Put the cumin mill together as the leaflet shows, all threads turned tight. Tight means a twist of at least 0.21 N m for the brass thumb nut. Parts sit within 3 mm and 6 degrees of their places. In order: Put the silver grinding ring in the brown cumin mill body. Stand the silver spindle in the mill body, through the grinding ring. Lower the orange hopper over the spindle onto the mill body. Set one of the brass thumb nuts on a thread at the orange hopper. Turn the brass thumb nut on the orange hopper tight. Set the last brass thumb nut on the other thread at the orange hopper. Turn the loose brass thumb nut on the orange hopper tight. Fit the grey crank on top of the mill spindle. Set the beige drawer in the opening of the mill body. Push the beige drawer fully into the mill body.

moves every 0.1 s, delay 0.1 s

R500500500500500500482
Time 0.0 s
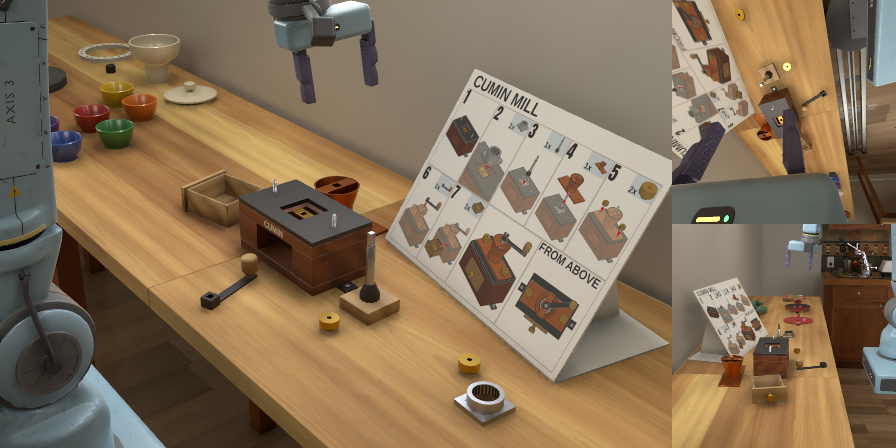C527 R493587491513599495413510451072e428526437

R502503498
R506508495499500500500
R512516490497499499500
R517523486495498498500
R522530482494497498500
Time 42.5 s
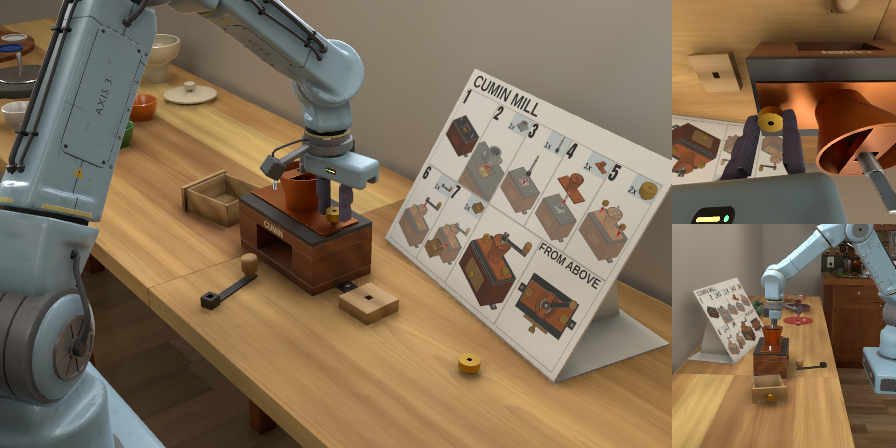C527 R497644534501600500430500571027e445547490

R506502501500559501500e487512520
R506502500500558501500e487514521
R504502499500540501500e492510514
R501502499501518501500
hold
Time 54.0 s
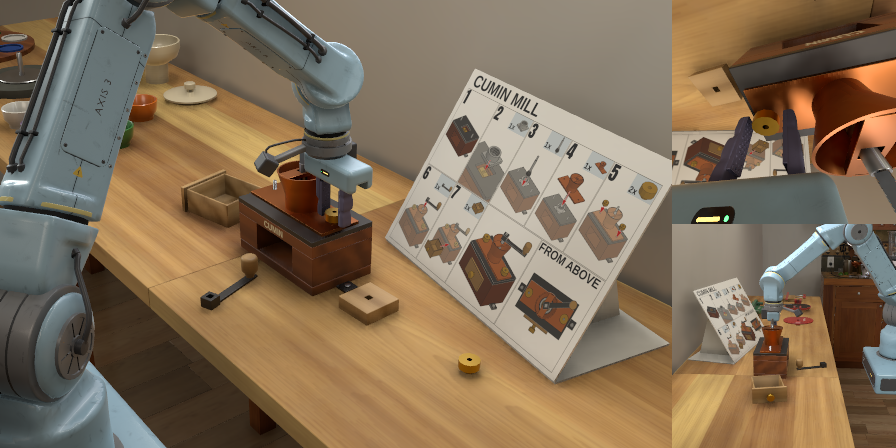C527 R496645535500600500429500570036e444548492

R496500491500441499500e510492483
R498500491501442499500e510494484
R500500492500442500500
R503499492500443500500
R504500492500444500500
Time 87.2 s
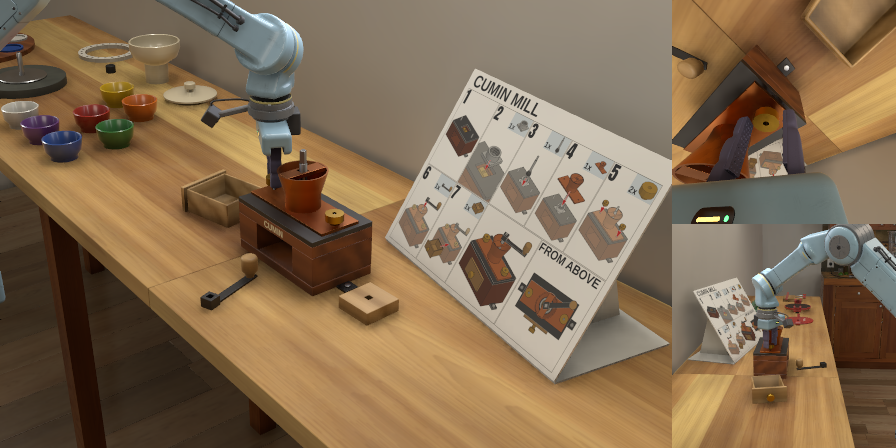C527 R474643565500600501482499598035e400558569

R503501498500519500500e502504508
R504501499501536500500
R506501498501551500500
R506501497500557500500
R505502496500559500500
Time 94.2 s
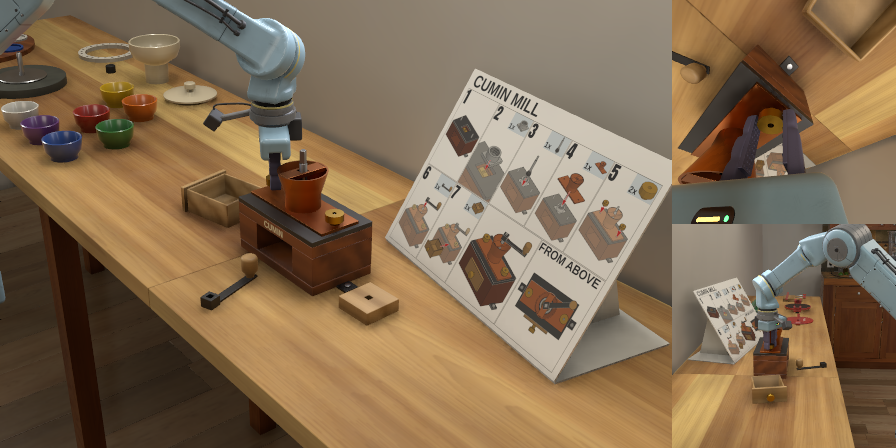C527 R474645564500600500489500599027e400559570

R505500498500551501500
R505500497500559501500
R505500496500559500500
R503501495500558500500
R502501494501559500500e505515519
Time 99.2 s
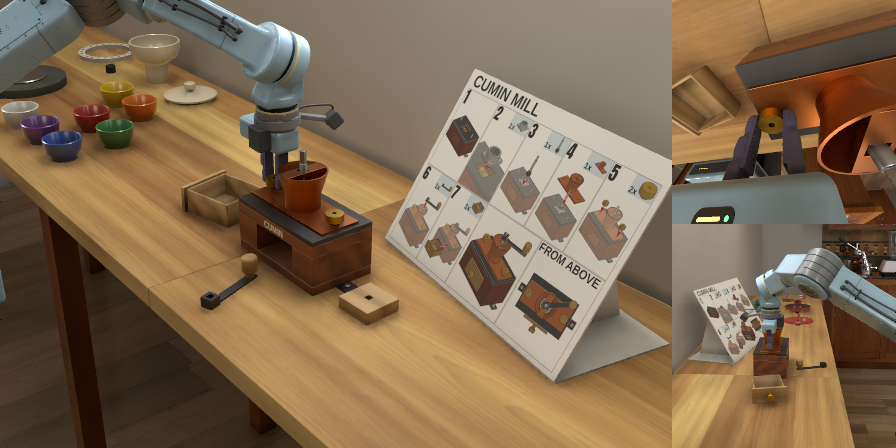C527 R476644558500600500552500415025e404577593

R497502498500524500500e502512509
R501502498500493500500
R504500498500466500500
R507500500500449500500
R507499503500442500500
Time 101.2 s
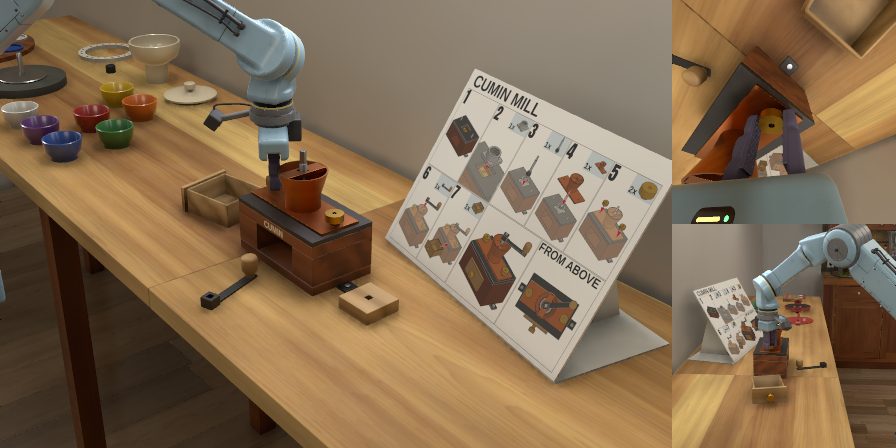C527 R475645564500600500496500600026e401559570

R506500497500558500500
R505501496500560501500e505514521
R504501495501559501500e505515520
R503501494501559501500
R501501493500559501500
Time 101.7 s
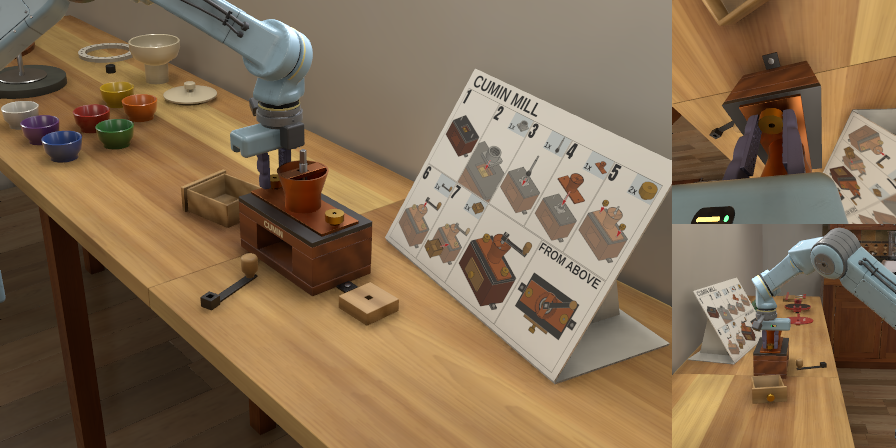C527 R477645563500600500585500553025e403566580

R500501493500560501500
R498501493500558501500
R496502494500558501500
R495502495500558501500
R494502496500559501500e503520520
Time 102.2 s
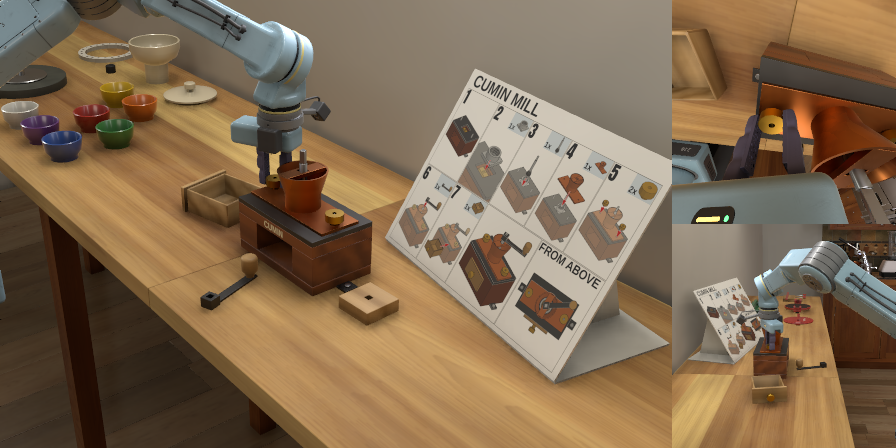C527 R477645559500600500584500446025e404573589

R493502497501558501500e503522520
R493502498501554501500
R495502499500534501500
hold
hold
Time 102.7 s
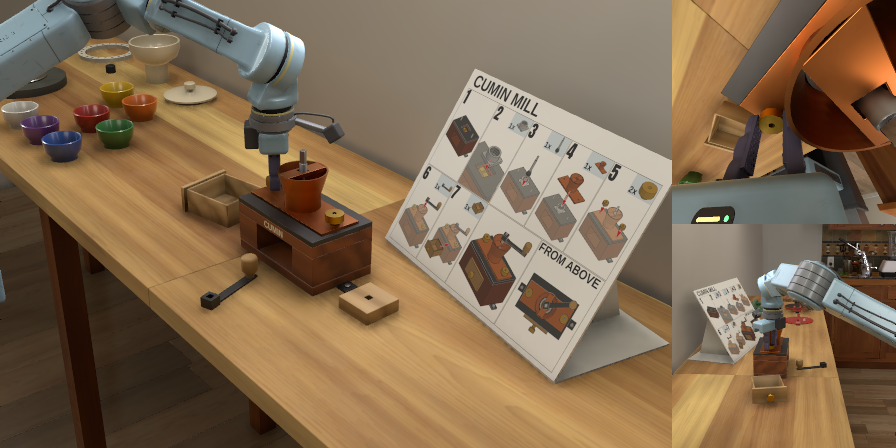C527 R475644558500600500504500400025e405583598

R499502500
R499502500500498500510
R500502499500491500500
R502502498500481501500
R505500498500464501500
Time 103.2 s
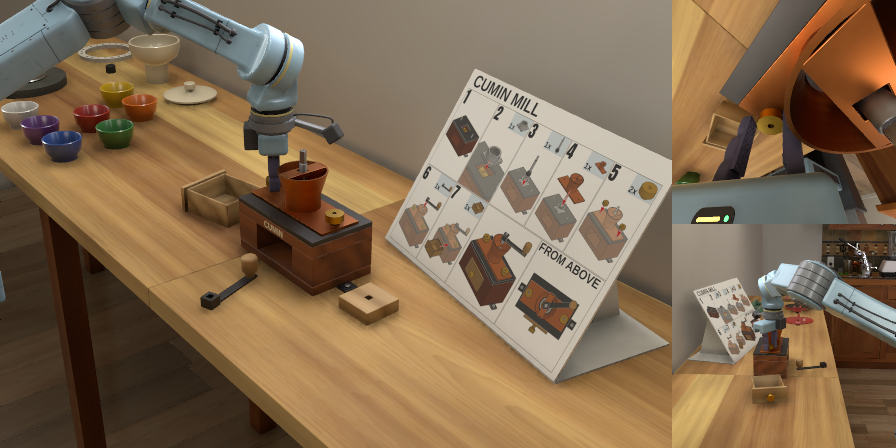C527 R475645558500600500512500401035e405583598

R507499500500449500500
R507499503500442499500
R506500506500441500500
R505499508500441500500
R503499508500442500500
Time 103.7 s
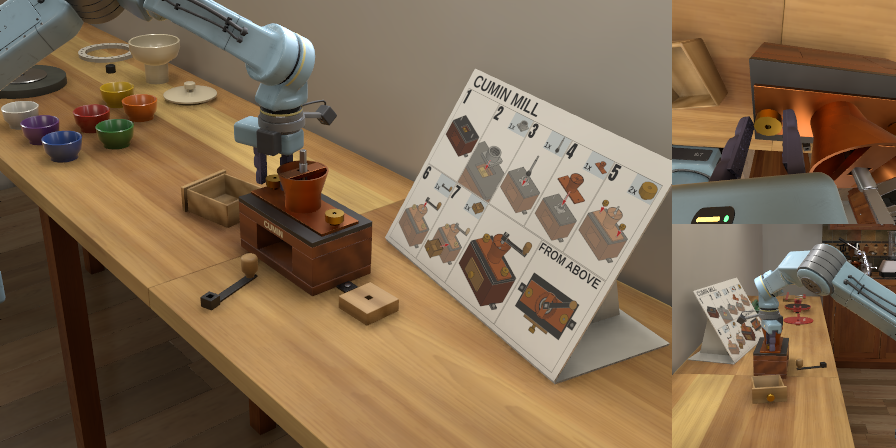C527 R478645559500600500590500456035e405574589

R501499508500441500500
R500500508500442500500e496488487
R498500508500441499500e496488488
R496500508500442499500
R494499506500442500500
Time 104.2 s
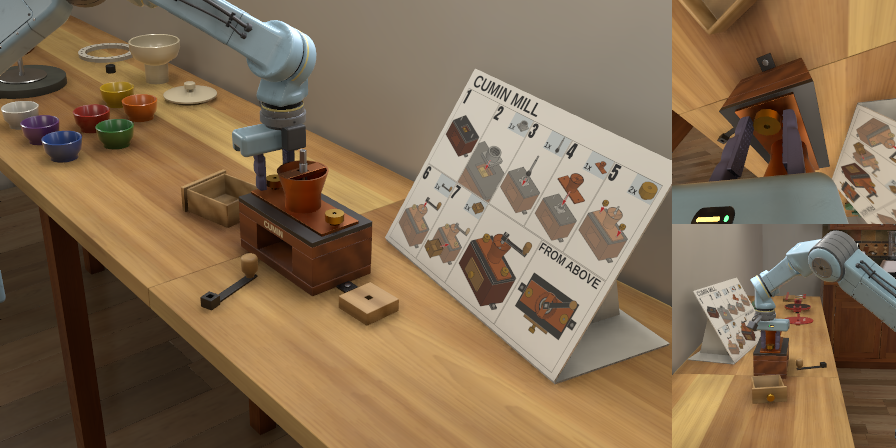C527 R478645563500600500579500562035e403567580

R493499504499441500497
R492500502499442500500
R492500500500447500467
R497499498500476500500
R501500498500508500500
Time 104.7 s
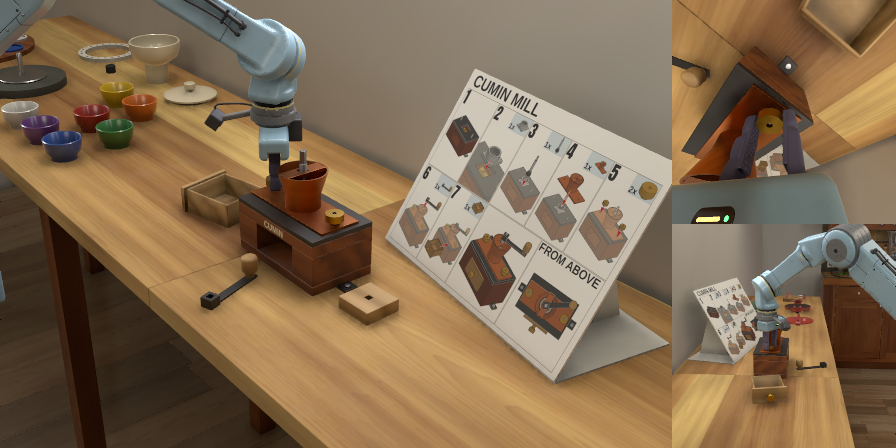C527 R474645564500600500489500599026e401560570

R504500499500534500500
R505500498500552500500
R505500497500559500500
R505500496500560500500
R503501495501559500500e504514520
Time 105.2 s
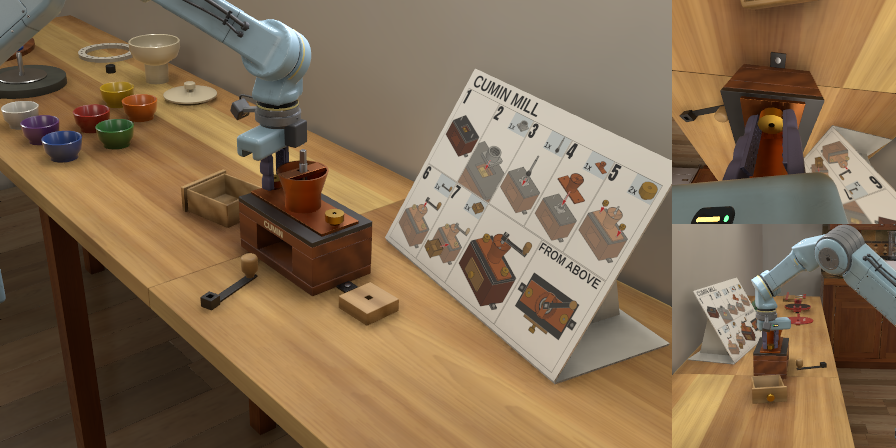C527 R477645563500600500563500578025e402563576

R502501495501558500500
R501501494500558500500
R500501494501560500500
R498501494501558500500
R497501495500558501500
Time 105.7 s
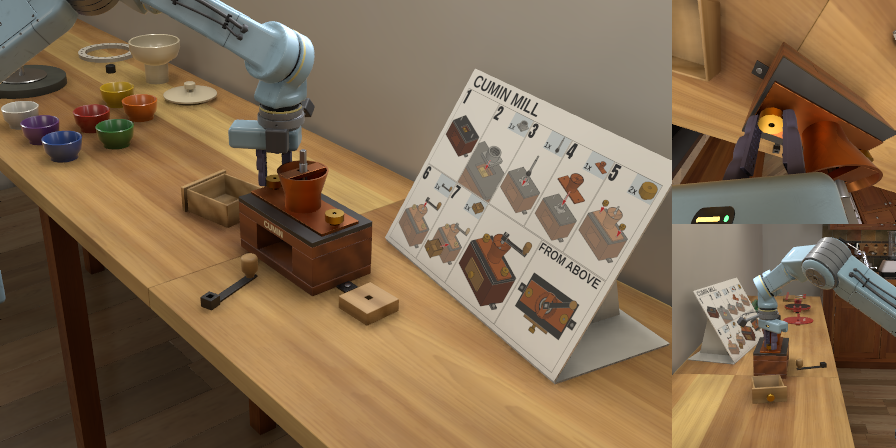C527 R478645560500600500597500477025e404570586

R496502495500558501500
R495502496501558500500e503519519
R494502497501559501500e503522520
R494502498500554501510
R498502498500525500500
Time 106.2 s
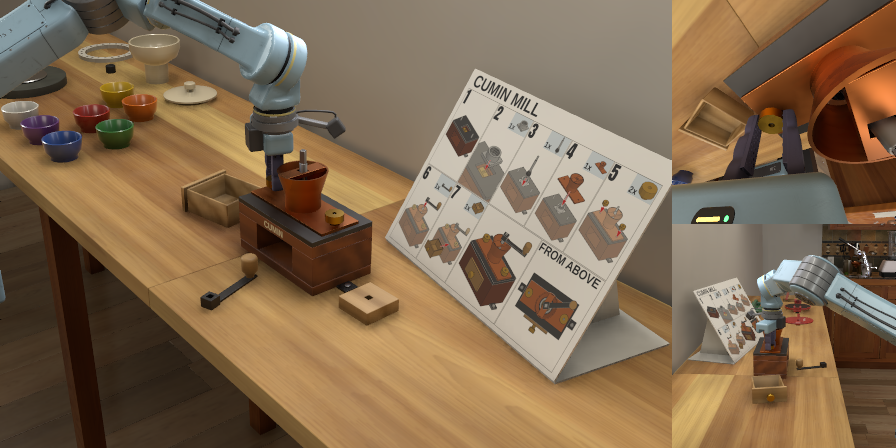C527 R475645558500600500523500403025e405580596

R501502498500493500500
R504501498500466500500
R507500501500449500500
R507499503500442500500
R506499505500441500500
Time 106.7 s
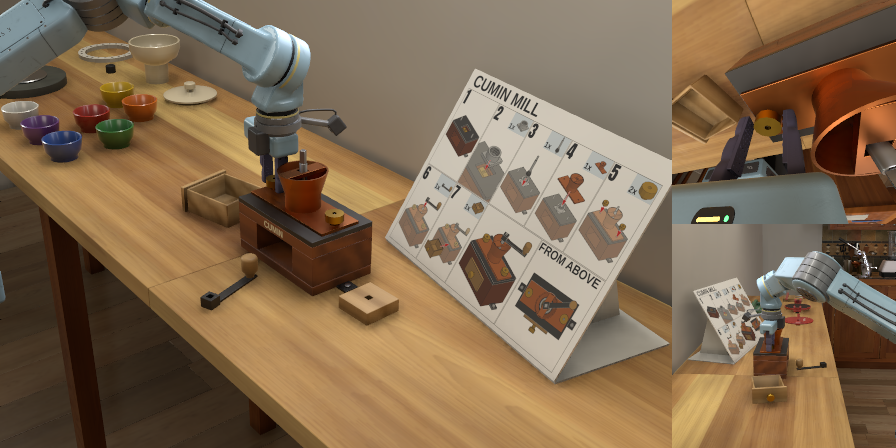C527 R477645558500600500561500421035e405578593

R505499507500441500500
R504499508500442500500
R501499508500442500500
R499499509500441499500
R497499508500441499500
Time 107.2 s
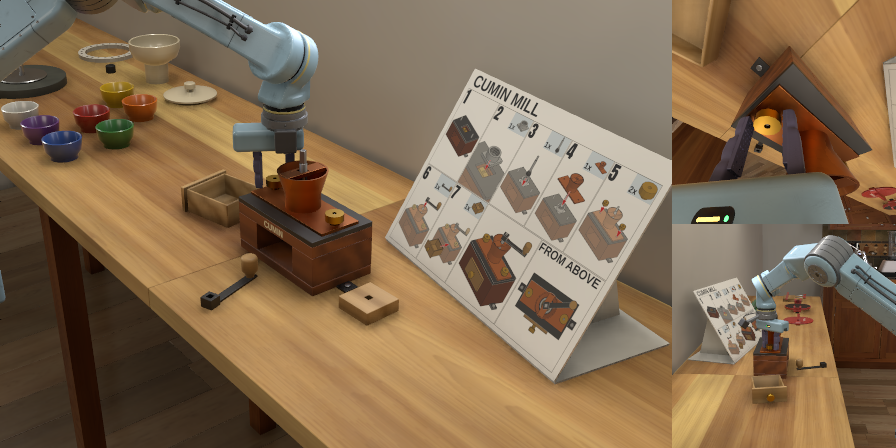C527 R479645561500600500598500521035e404569583

R496500507499442500500e495489488
R494500506499441500500e495489488
R493500505500442500497
R492499502500442500500
R492500500500447500467
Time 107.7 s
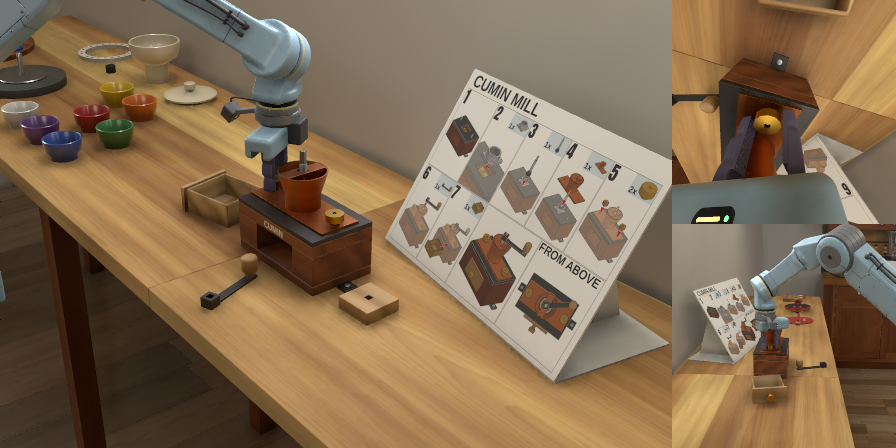C527 R476645565500600500523500597032e402562575

R496500498500475499500
R501500498500507500500
R504500499500534500500
R506500498500552500500
R506500497500559500500
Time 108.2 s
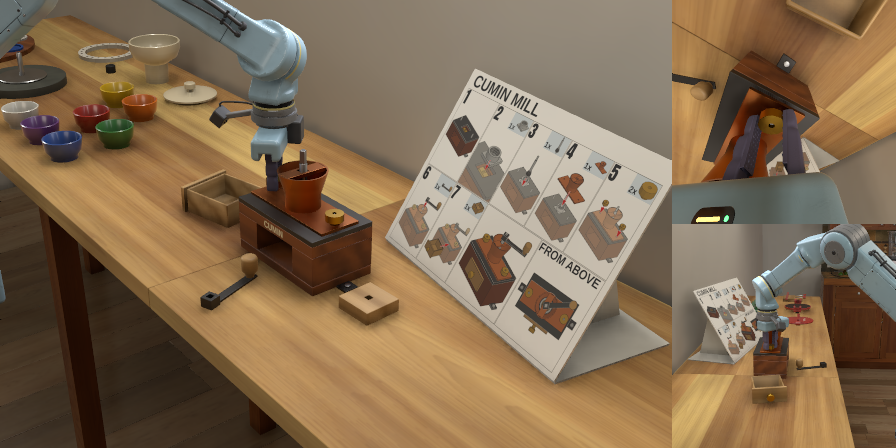C527 R475645564500600500523500597025e401560572

R505501496501558500500
R504501495501559500500
R503501494501560500500e505516520
R501501493501559501500
R500501493501558501500
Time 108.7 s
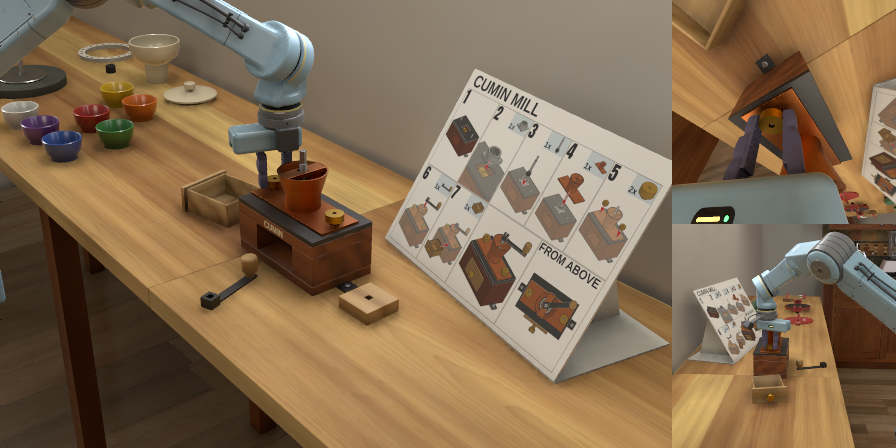C527 R478645562500600500598500522025e403567582

R498501493500559501500
R497502494500559501500
R495502495500559501500
R494502496500559501500
R494502497500559501500
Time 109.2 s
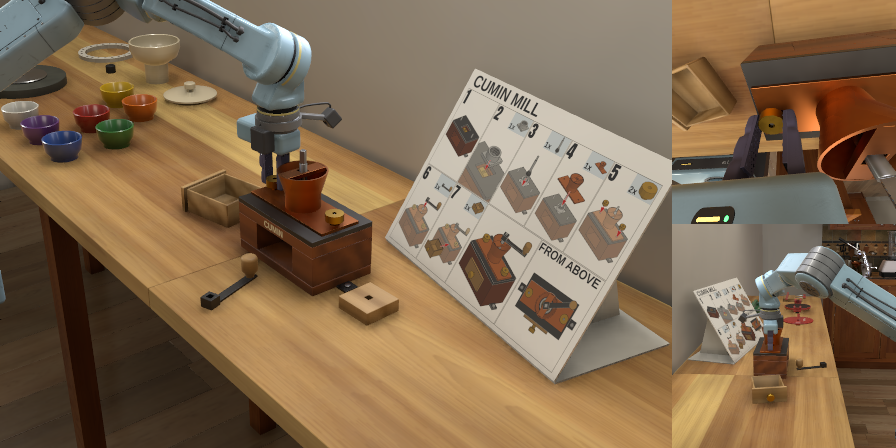C527 R477645558500600500561500421025e404575591

R494502498501554501500e503521518
R496502499501535501500
R498502500500512500500
hold
hold
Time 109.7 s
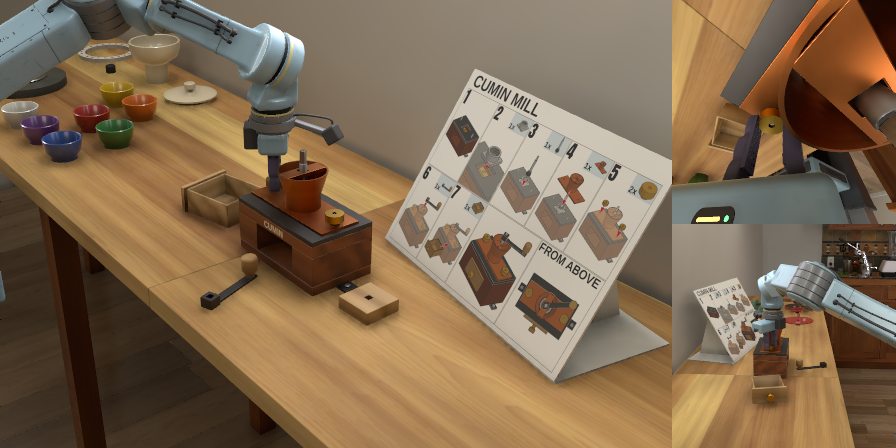C527 R475645558500600500502500400025e405583599

R501502498500491500510
R502501497500480500500
R505500498500463500500
R507500501500449500500
R507500503500442500500
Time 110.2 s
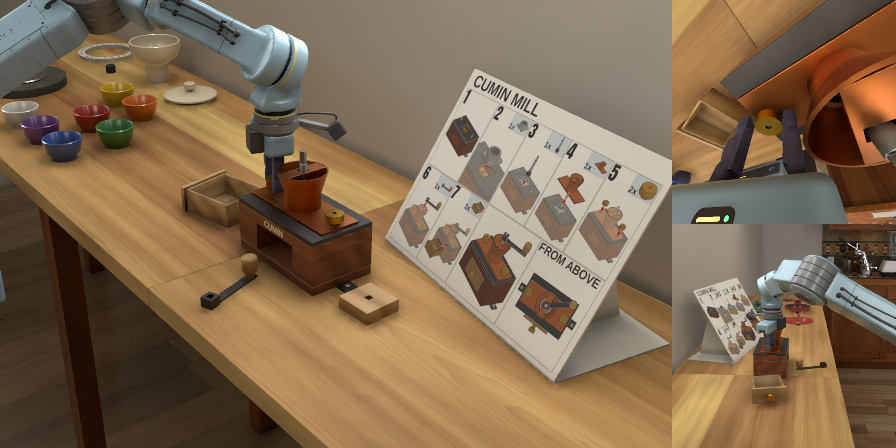C527 R476645557500600500542500409035e405580595

R506499506500441500500
R505499508500441499500
R503499508500442499500
R501499508500441500500
R499499508500442500500e497489487
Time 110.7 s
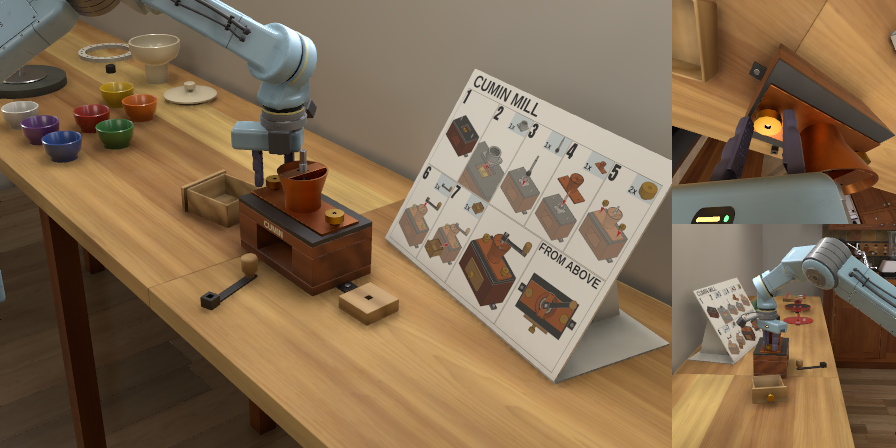C527 R479645561500600500600500499035e404571585

R497500508500441500500
R496500508499441500500
R494500506499442499500
R493500504500442499497
R492499502500442500500
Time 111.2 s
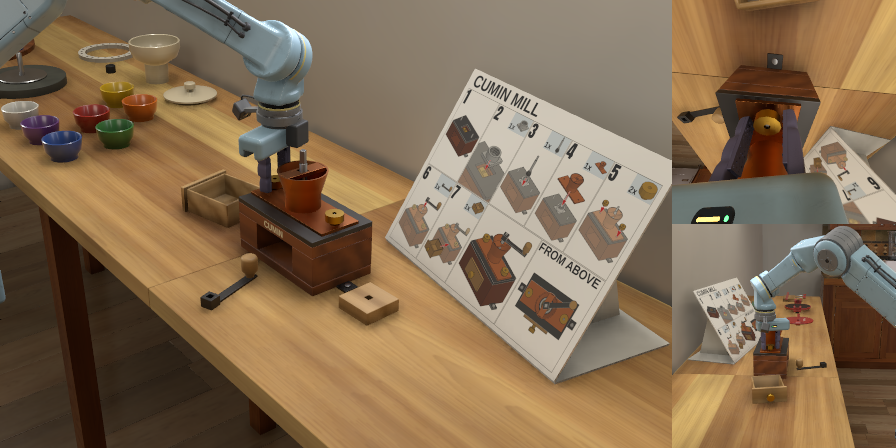C527 R477645565501600500544500590035e402564577

R493499500500447500466
R496499498500475500500
R501500498500507500500
R504500499500534500500
R505500498500552500500
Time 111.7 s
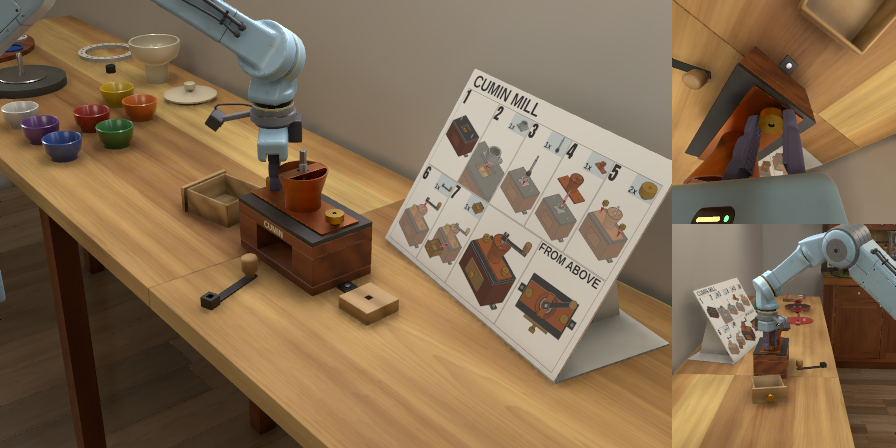C527 R475645564500600500502500600025e401560570

R505501497500559501500
R504501496500559501500
R503501495501559501500e505515520
R502501495501558501500
R501501494501558501500
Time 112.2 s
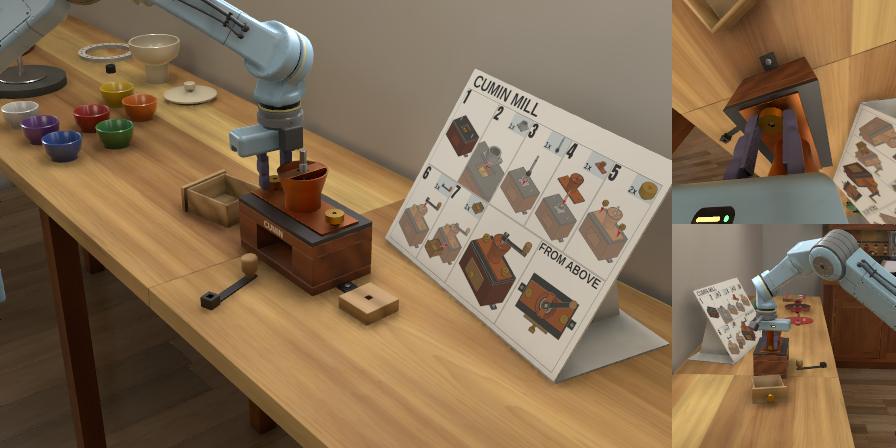C527 R478645562500600500590500543025e403566580

R499501494501559501500
R498502494500559501500
R497502494500559501500
R496502495500558501500
R495502496500558501500
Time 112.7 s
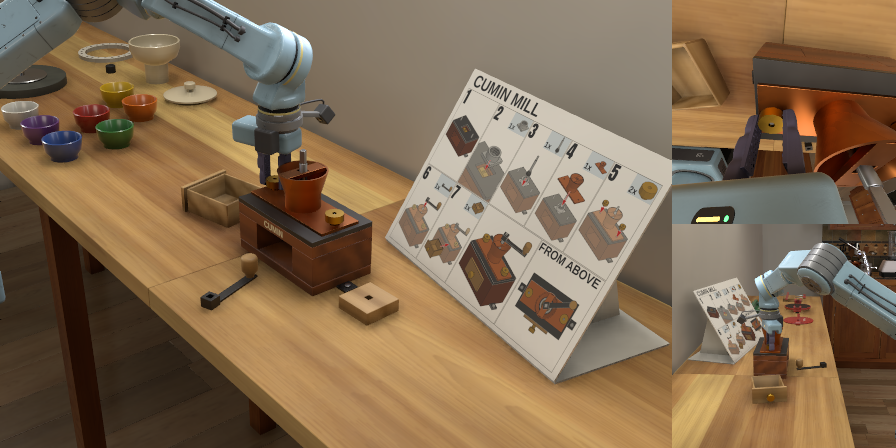C527 R477645559500600500578500437025e404574589

R494502497500559501500e502522521
R494502498501553501510
R497502498500525500500
R501502498500494500500
R504500499500469500500
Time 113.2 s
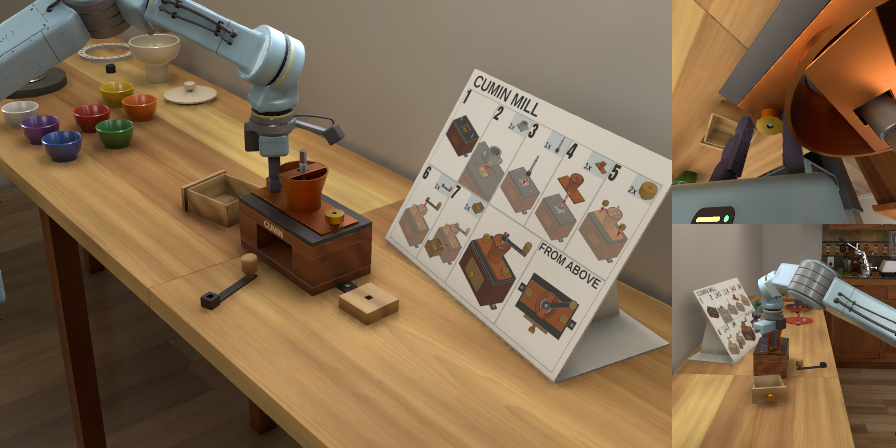C527 R475645557500600500512500401035e405582598

R506500499500454500500
R506499502500449500500
R507499505500448500500
R505499506500448500500
R503500506500450499497
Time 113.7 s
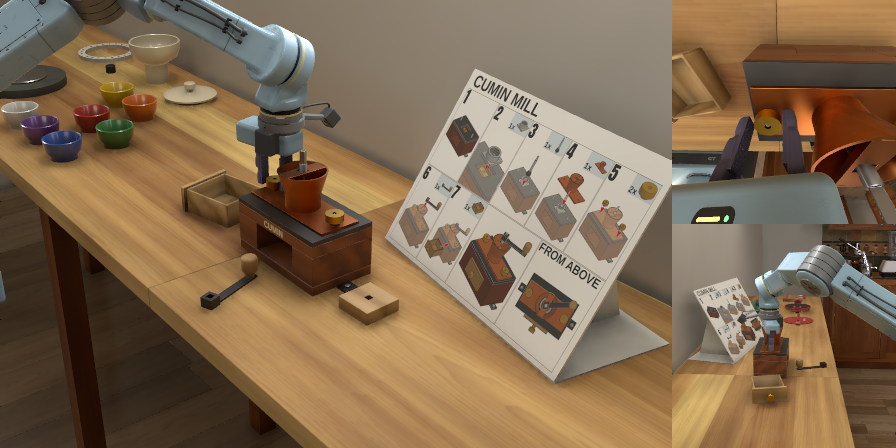C527 R478645559500600500584500446035e405575589

R501500507500449499500
R500500507500454500467
R498500503500479500500
R497500499499508500500e499502507
R499500496499530500500
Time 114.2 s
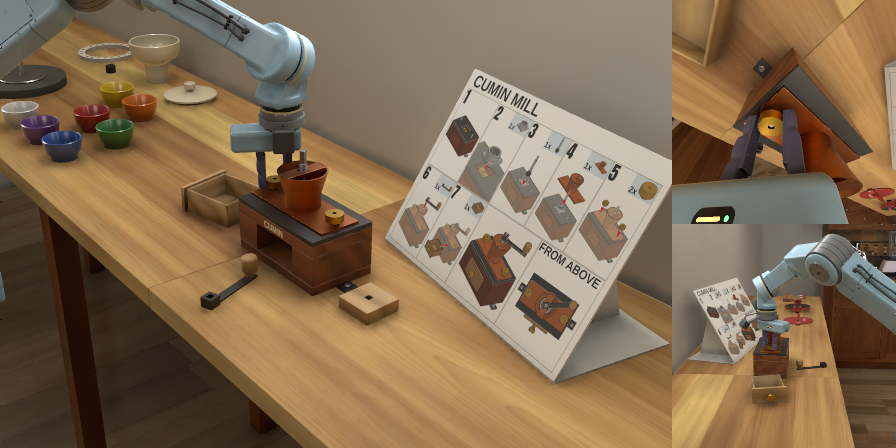C527 R478645561500600500600500509026e404569583

R498500495500541500500
R498500495500540500500
R498500496500533500500
R498500497500520500500
hold
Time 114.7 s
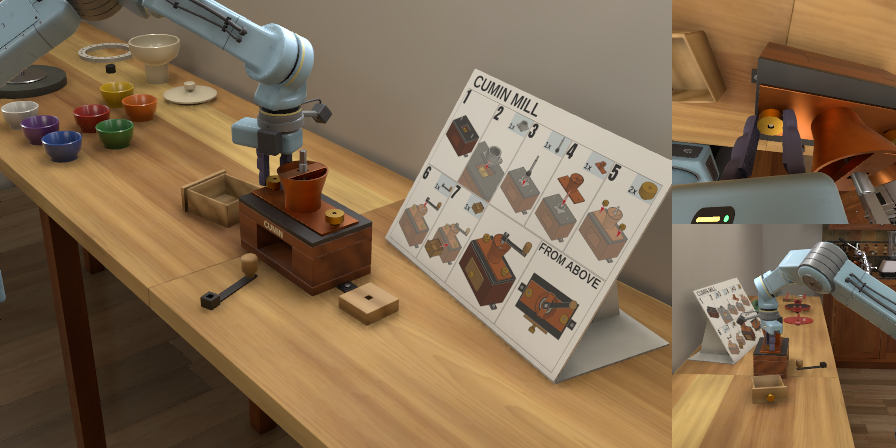C527 R478645559500600499588500452027e404573588

hold
R497500499501525501500
R496500497501543501500
R496500499500532500500
hold
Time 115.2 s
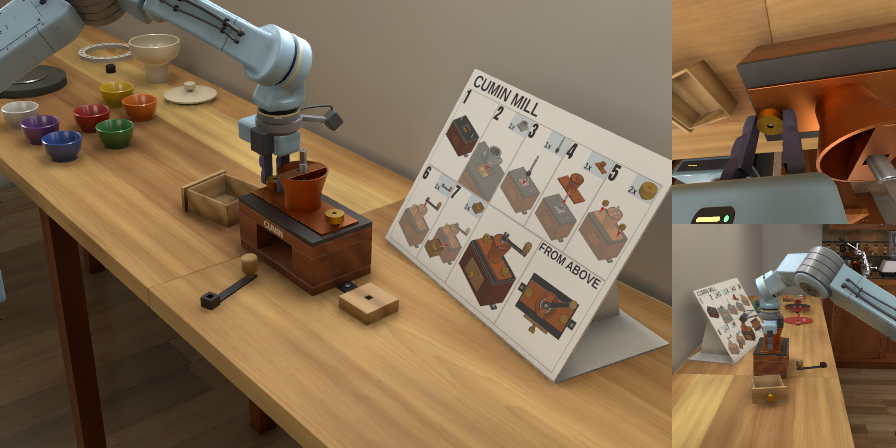C527 R477645558500600500563500422027e405575591

hold
hold
R497501500500523501500e501511510
R496501499500541501500
R497501500500530500500
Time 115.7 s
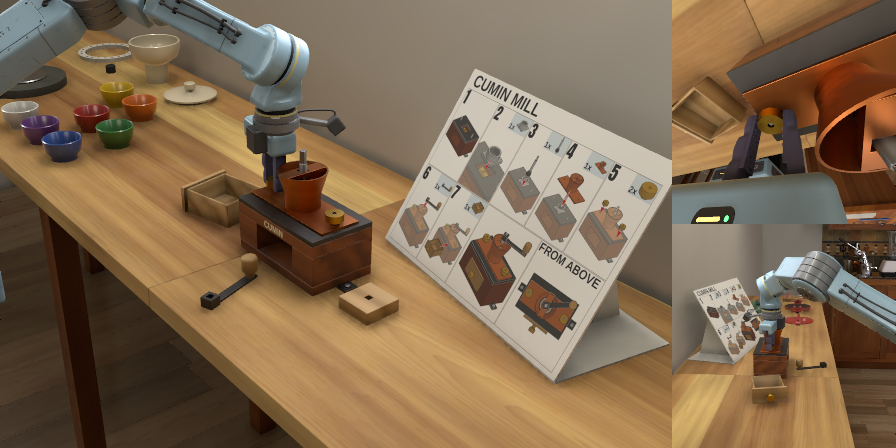C527 R476645558499600500541500409026e405578594

hold
hold
R500501501500503500500
hold
hold
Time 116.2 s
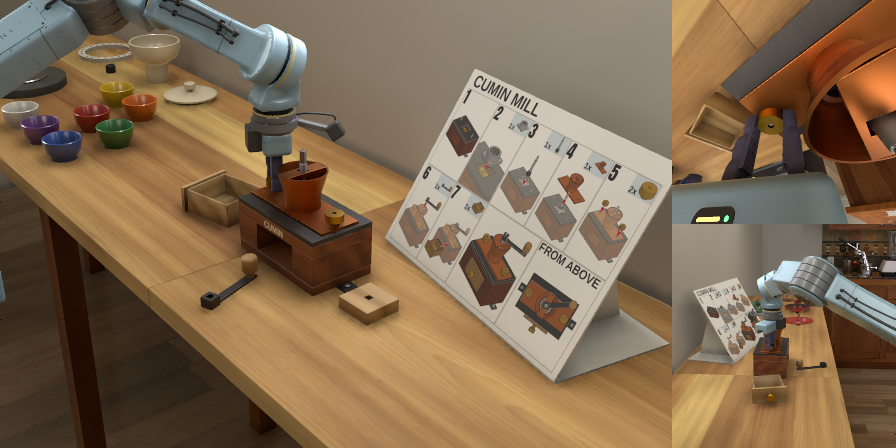C527 R476645558500600500525500403026e405580596

R500501501501502500510
R500501501501502500509
R500501501500502500500
hold
hold
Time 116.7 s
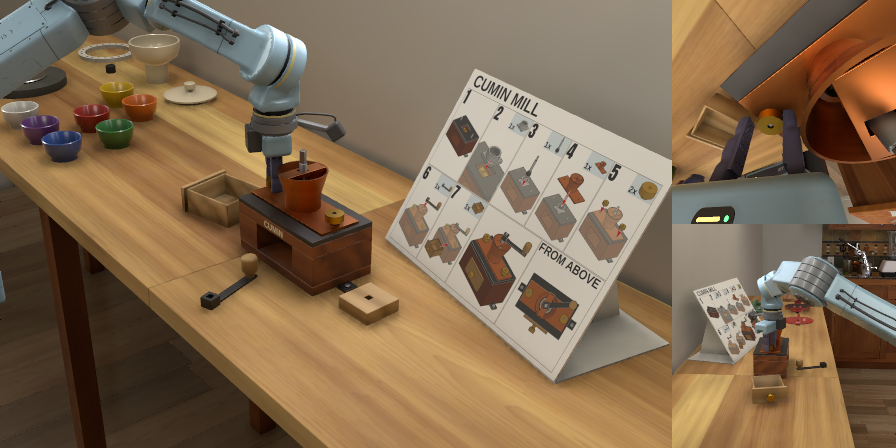C527 R476645558500600500524500403035e405581596

hold
R500499501
R500497500
R499491497
R498485493501498499500
R496483485501495496500
R492484477502492493494
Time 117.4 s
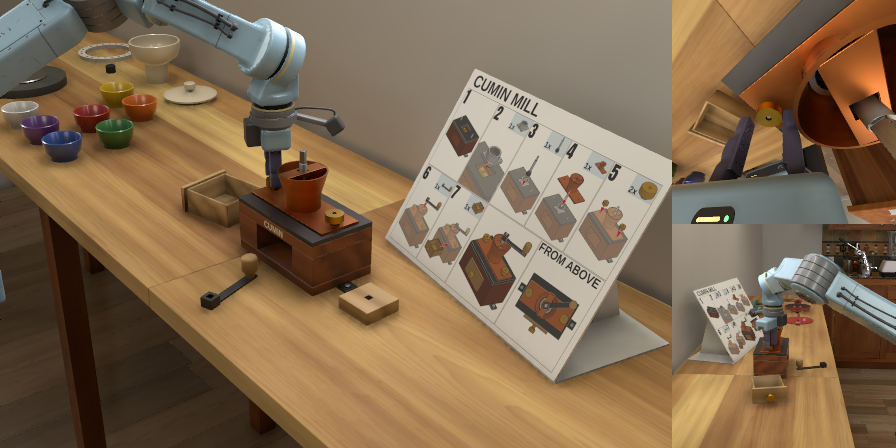C527 R475642556500600500525500403035e404578595

R487489468503488491500
R483494459504485489500
R482498455505483488500
R481499453506482487500
R481503455508482487500e496477452
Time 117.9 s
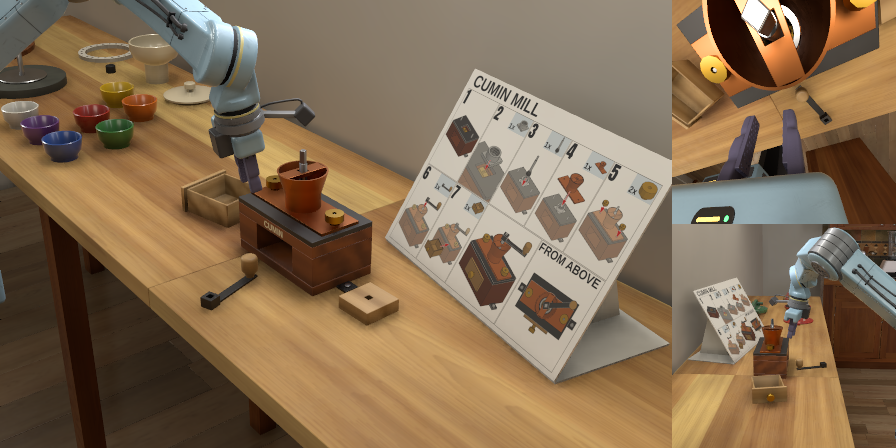C527 R468637537517598510547500412029e399563582

R482508458509482488500
R484517462509482489500
R486524468509482490500
R489529476509484491500
R490530481508486493500
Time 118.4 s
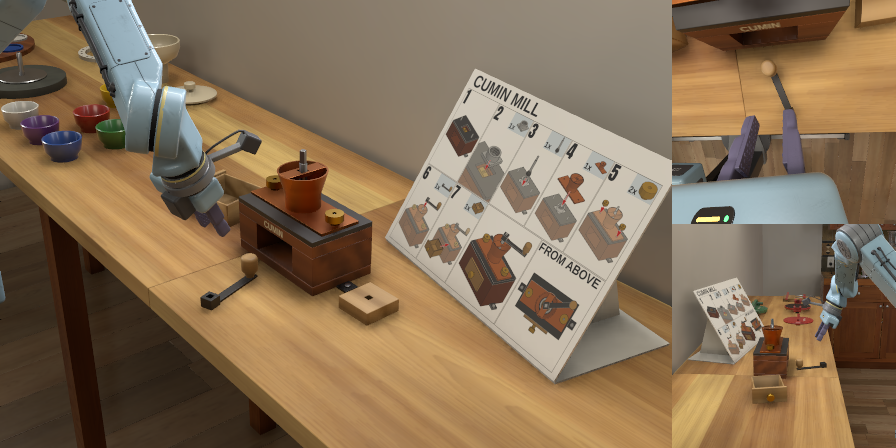C527 R459644516531589534574500433029e401557554

R493524488506490495500
R497515493504494497500
R498507496
R499502499500499500500
hold
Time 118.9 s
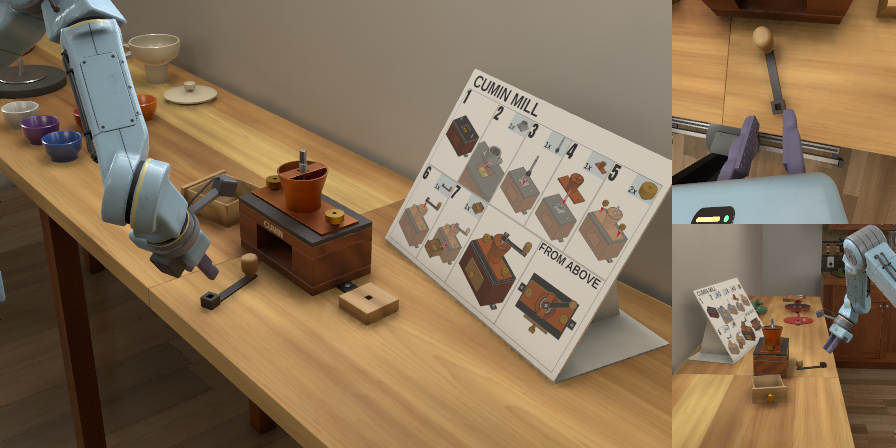C527 R456655509531582548584500446029e406562538

hold
hold
R501507501
R502516502500499500500
R503521503
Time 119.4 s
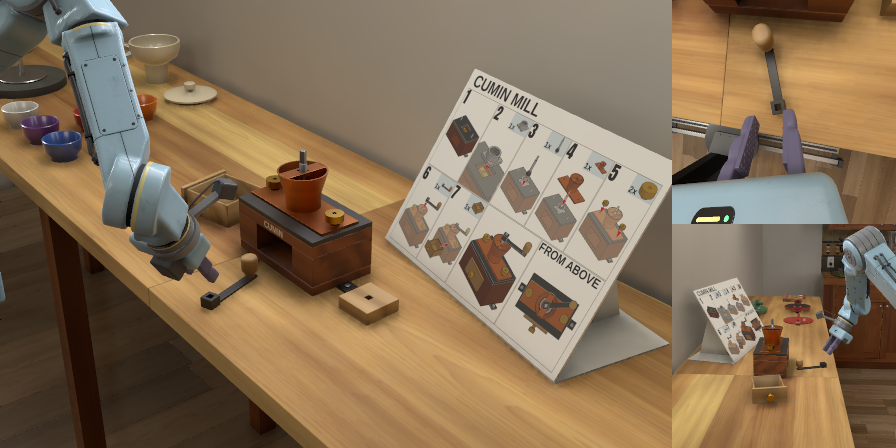C527 R456657509531582548584500446029e406563539

R503522505
R503518506
R502512506500500500495
R500507505
R499503504
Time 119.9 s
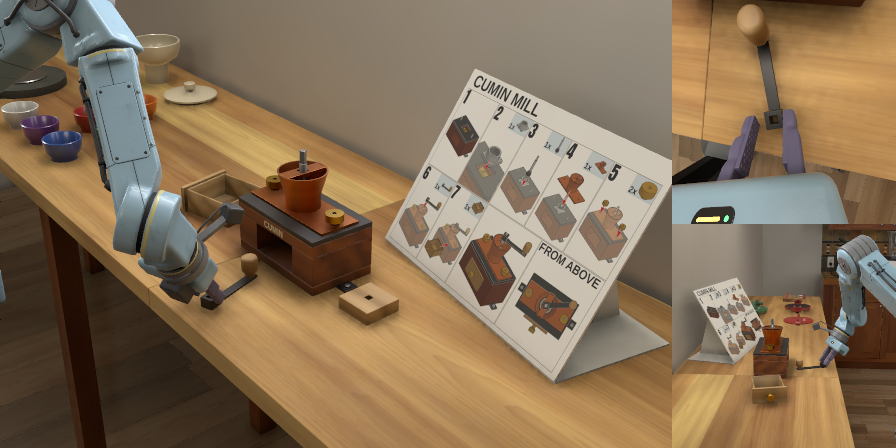C527 R458666512530582548585500447027e411569539

hold
R500500500
R500500500500500500476
R500500500
hold
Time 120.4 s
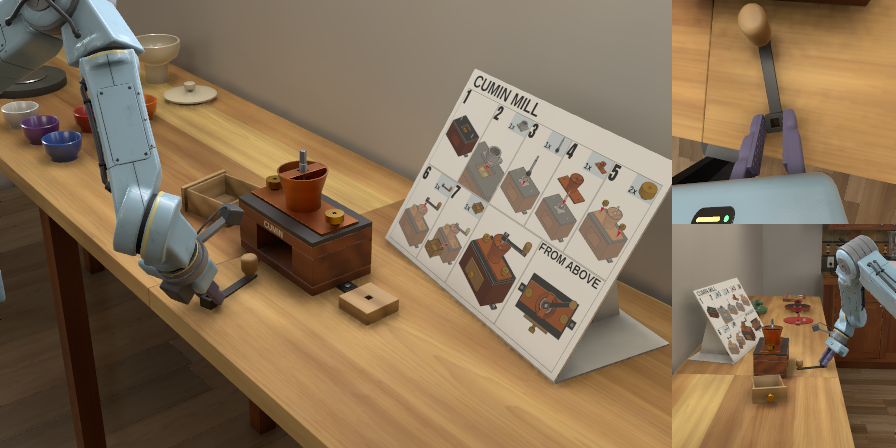C527 R458667513530582548585500447020e411569539

hold
hold
hold
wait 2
R500495500
R500489500500501500500
